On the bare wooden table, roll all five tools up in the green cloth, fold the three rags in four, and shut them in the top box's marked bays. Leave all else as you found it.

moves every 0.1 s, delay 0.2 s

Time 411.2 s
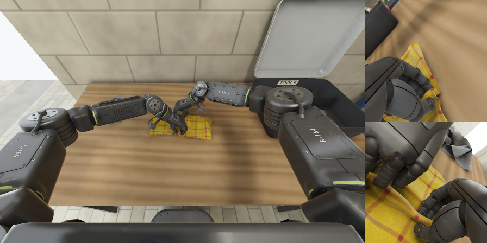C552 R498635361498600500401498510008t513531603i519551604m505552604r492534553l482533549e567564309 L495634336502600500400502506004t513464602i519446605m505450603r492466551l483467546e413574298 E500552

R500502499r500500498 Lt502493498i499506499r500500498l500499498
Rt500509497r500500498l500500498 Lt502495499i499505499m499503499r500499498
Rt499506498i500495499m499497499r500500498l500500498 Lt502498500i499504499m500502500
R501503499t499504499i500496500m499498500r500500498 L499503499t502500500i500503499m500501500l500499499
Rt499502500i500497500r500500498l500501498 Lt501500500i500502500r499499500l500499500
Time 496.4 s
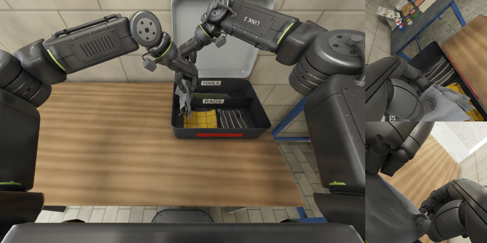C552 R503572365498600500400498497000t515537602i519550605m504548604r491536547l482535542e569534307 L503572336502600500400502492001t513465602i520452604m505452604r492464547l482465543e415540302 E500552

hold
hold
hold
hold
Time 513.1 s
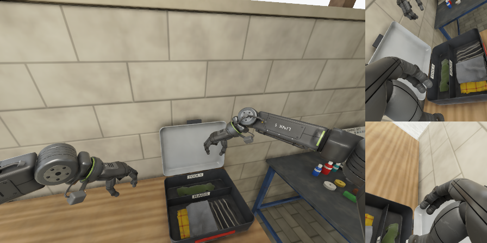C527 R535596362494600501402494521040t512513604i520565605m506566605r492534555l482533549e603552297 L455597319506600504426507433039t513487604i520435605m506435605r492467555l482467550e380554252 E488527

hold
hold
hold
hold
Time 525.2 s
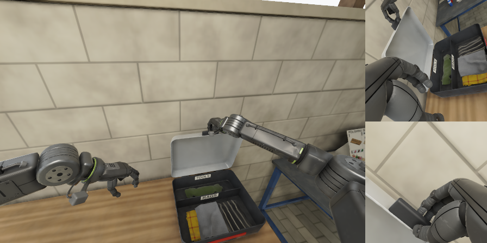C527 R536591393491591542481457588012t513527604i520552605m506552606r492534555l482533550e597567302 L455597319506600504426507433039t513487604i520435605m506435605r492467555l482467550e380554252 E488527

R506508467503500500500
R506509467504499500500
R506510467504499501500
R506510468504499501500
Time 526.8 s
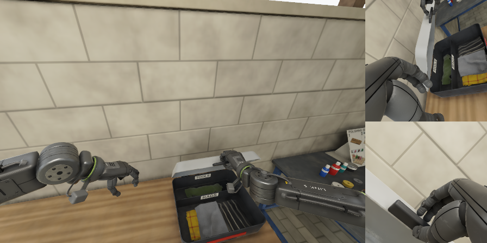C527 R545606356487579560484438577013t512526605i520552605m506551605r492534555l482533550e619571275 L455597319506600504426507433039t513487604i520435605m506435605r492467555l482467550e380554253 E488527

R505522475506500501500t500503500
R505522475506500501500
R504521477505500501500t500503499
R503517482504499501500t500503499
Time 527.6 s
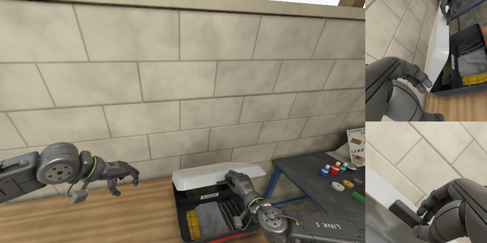C527 R548618343485571569485430570013t513526605i520552605m506551605r492534555l482533550e622573269 L455597319506600504426507433039t513487604i520435605m506435605r492467555l482467550e379554253 E488527

hold
Rt500503499
E499502
Rt500504499 E492519
E481547
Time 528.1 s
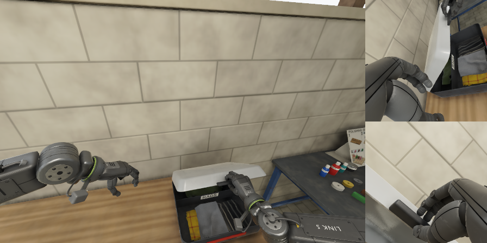C527 R548619342485571569485429569012t512527605i520552605m506551605r492534555l482533550e622573269 L455597319506600504426507433039t513487604i520435605m506435605r492467555l482467550e380554253 E488527

E470576
E464589
E468580
E479552
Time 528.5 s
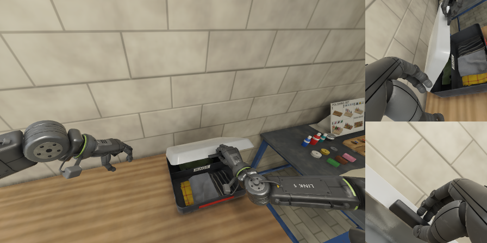C539 R538614347480571568479429568012t512527605i520552605m506551605r492534555l482533550e618568280 L448592317505600505432507427039t513487604i520435605m506435605r492467555l482467550e378549244 E483539

hold
hold
Rt501503499
hold
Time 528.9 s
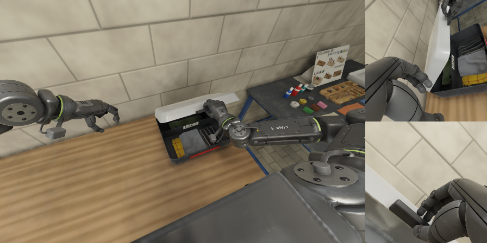C552 R527609352473571565473429565012t512527605i520552605m506551605r492534555l482533550e612563293 L440587314505600505439507421039t513487604i520435605m506435605r492467555l482467550e377544235 E478552

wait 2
R501503496
R502507492501500501500t500504499
R503513488502500501500
R505518485504500502500
R505522484504500502500
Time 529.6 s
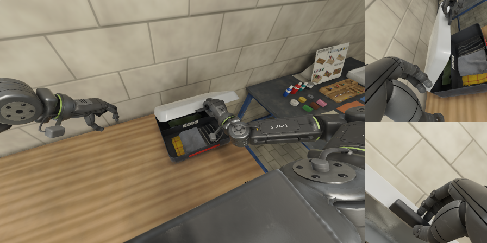C552 R527610352473571566473429565012t513527604i520552605m506551605r492534555l482533550e612563293 L440587314505600505439507421039t513487604i520435605m506435605r492467555l482467550e377544235 E478552

R506524484505500502500
R505524485505500502500e494513503
R505525485505500502500t501502500
R505525486504500502500
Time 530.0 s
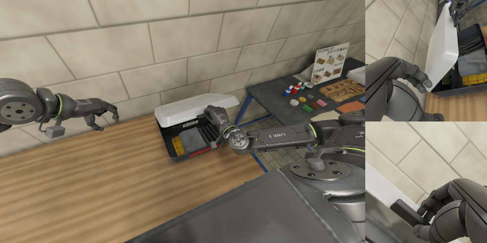C552 R528616348472567568475426562011t512528604i520552605m506551605r492534555l482533550e612567293 L440587314505600505439507421039t513487604i520435605m506435605r492467555l482467550e377544235 E478552

R505526486504500501500t501502500m500501500
R505526487504500501500t501502499
R504526487504500501500t501501499i500501500m500502500
R504526488504500502500
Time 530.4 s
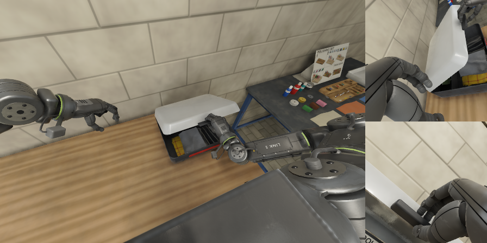C552 R530625343470563572476422558012t513527605i520552605m506551605r492534555l482533550e610571293 L440587314505600505439507421039t513487604i520435605m506435605r492467555l482467550e377544235 E478552

R504527488504500502500
R504527489504500502500e493524494
R503527490504500502500e494525491
R503527490504500501500t500503500e494526488
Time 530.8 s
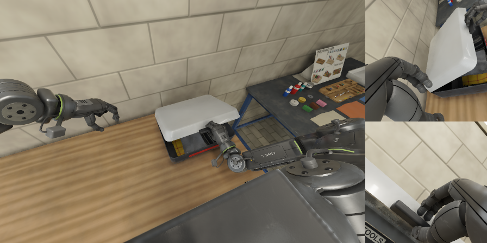C552 R532633340469559575478419555016t513525604i520553605m506553605r492534555l482533550e608578293 L440587314505600505439507421039t513487604i520435605m506435605r492467555l482467550e377544235 E478552

R503527490504500501500e493526488
R503528491504501501500t500504499e492526487
R503528492503501501500t500505499e492525487
R502528493503500501500e491525486
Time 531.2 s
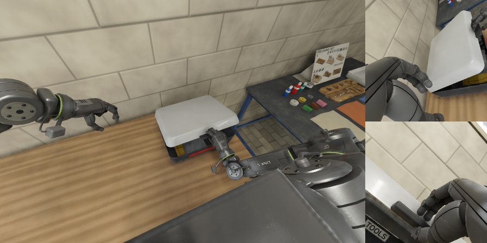C552 R533642337468555577479416551017t513524605i520553605m506553605r492534555l482533550e606585290 L440587314505600505439507421039t513487604i520435605m506435605r492467555l482467550e377544235 E478552

R502528493503500501500t500505499e491524485
R502528494503500501500e490525483
R502527495t500505499e489524483
R502523496502500501500e490520485
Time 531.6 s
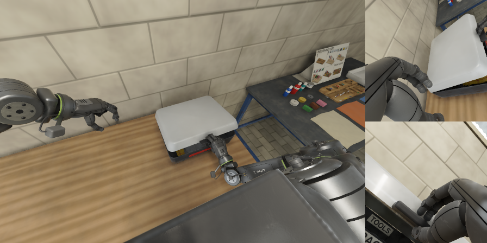C552 R533651335467551579480414548016t513525605i520553605m506553605r492534555l482533550e603594286 L440587314505600505439507421039t513487604i520435605m506435605r492467555l482467550e377544235 E478552

R501518497e491516488
R501511497
hold
hold
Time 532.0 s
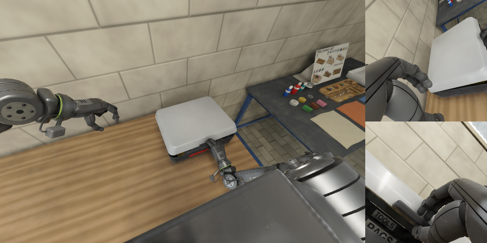C552 R534659334467549581481413545015t513525605i520553605m506553605r492534555l482533550e600601281 L440587314505600505439507421039t513487604i520435605m506435605r492467555l482467550e377544235 E478552

hold
R500499499
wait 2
R500501499
R500503499e498504495
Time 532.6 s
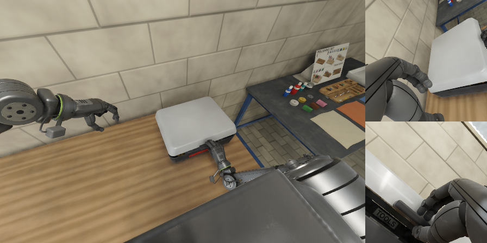C552 R534661334467549581481413545015t513526605i520553605m506553605r492534555l482533550e599602280 L440587314505600505439507421039t513487604i520435605m506435605r492467555l482467550e377544235 E478552

R500505499e498506493
R501505499e498506492
R501506499e497506493
R500507499e497506493
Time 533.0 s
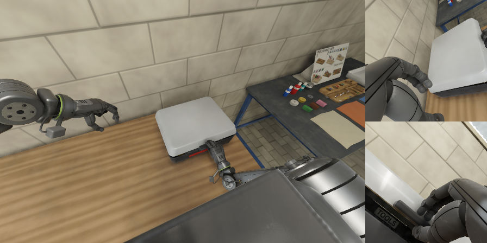C552 R534662334467549581482413545015t513526605i520553605m506553605r492534555l482533550e599603279 L440587314505600505439507421039t513487604i520435605m506435605r492467555l482467550e377544235 E478552

R500507499e496507493
R500508499e496507494
R500507500t500502499i500501501e496506494
R500508500e496506494
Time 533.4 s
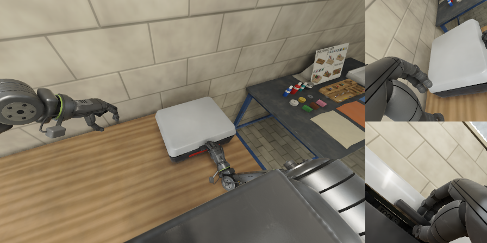C552 R534664334467549581482413545013t513527604i520553605m506553605r492534555l482533550e598605277 L440587314505600505439507421039t513487604i520435605m506435605r492467555l482467550e377544236 E478552

R500509501499501499500t499500500e496507493
R500509501t500498501m499499500e495507493
R500510502t500497501e495507494
R500499502499500500500e501498502
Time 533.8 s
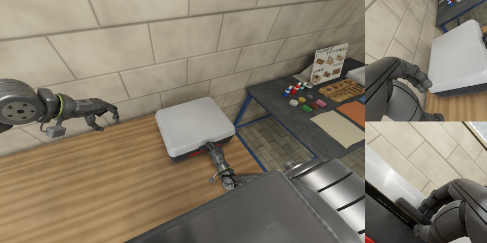C552 R534666334467548581482412545014t512528604i520555606m506555606r492534555l482533550e597607275 L439587314505600505439507421039t513487604i520435605m506435605r492467555l482467550e377544236 E478552

Ri500497499m500496499
Ri500496499
Rm500497499
hold
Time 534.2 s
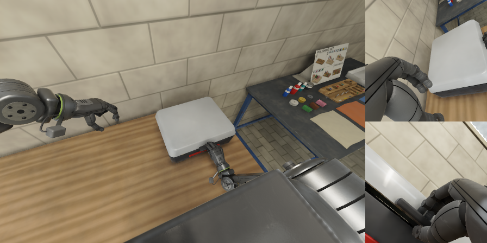C552 R534666334467549581482413545014t513526604i520553605m505553606r492534555l482533550e597607274 L440587314505600505439507421039t513487604i520435605m506435605r492467555l482467550e377544236 E478552

hold
hold
R500501500i500501500m500500499
Re500502495
R501503499499500499500m501500500
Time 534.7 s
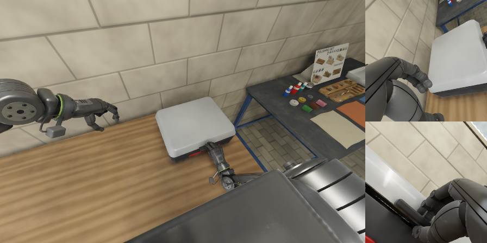C552 R534666334467549581482413545014t513526605i520552605m505552605r492534555l482533550e597606274 L440587314505600505439507421039t513487604i520435605m506435605r492467555l482467550e377544236 E478552

Re500504491
R501504499i500501501
R501505499m500499500
R501506499i500499500e497505492
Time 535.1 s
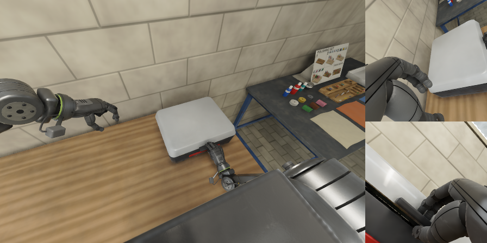C552 R534666333467550580481413546015t513526605i520554605m506554605r492534555l482533550e597607273 L440587314505600505439507421039t513487604i520435605m506435605r492467555l482467550e377544236 E478552

R500506500e496505492
R500506501m499496499
R500507501i500496499
R500507501m499495498
